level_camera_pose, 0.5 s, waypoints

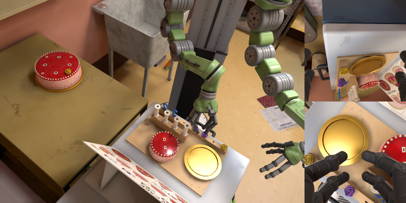R 284 814 543, 0 92 -40, -100 -1 -1, 20, tips 18 -19 146, 18 18 146, -18 18 147, -18 -18 147. L 567 876 442, -58 81 6, -43 -25 -87, 126, tips 19 74 146, 18 -74 146, -18 -74 146, -18 74 146. Base. Camera 990, 7 77 64, 100 -10 0
R571703386500592460400499499020t500500500i500500500m500500500r500500500 L642719361442581506457475413126t500500500i500500500m500500500r500500500 B500500500

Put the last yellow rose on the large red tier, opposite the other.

R602715384509594466404500473020m500499500 Lm500501500r500499500
